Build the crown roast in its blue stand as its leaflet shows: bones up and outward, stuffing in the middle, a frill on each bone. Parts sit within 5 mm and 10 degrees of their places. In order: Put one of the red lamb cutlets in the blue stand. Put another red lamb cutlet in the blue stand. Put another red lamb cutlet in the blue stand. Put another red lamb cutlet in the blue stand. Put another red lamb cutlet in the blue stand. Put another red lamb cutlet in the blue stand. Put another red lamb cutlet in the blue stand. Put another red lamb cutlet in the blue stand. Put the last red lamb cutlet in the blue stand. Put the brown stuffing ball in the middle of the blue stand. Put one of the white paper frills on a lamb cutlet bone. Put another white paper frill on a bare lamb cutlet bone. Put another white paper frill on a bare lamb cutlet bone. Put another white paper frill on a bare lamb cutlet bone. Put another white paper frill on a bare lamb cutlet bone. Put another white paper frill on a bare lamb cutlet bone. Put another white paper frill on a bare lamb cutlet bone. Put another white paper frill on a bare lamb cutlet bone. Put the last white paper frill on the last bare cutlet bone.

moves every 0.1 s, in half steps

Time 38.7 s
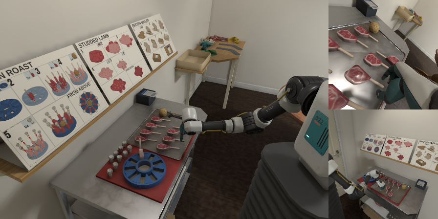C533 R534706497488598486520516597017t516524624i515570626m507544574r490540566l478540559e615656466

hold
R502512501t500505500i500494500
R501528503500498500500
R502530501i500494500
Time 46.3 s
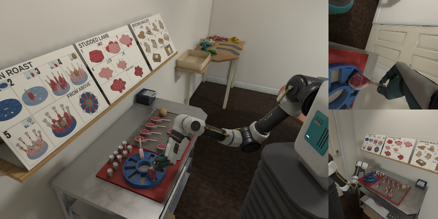C533 R498681418420560494526527407000t516534625i517553626m507544566r490541559l478541553e604663443

R503496499503496499500
R504496501504492501500
R506496499504492501500
R506500499502494501500
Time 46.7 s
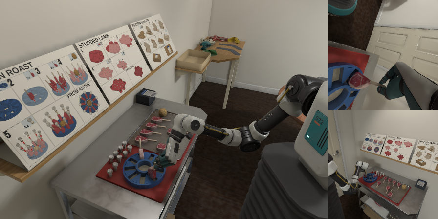C533 R499681419420560492530529409000t516534625i517553626m507544566r490541559l478541553e604662443

R504514498502496501500
R503530499
R504534498
R507528500
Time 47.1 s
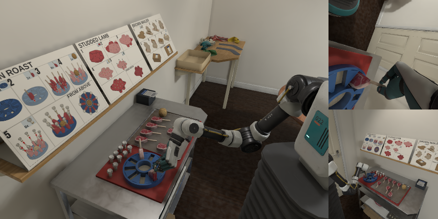C533 R499687419420560491532529410000t516534625i517553626m507544566r490541559l478541553e605663443

R507516500
hold
hold
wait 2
Rt500505498i500497499
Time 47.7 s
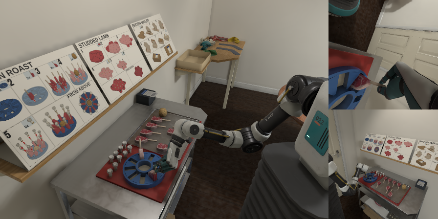C533 R500688419420559491531529410000t515534625i517553626m507544566r490541559l478541553e606663443

Rt501500500i500501500
Rt500498500i500502500
Rt500497500i499506501
Rt500492499i498516501m500500502r500500502l500500502
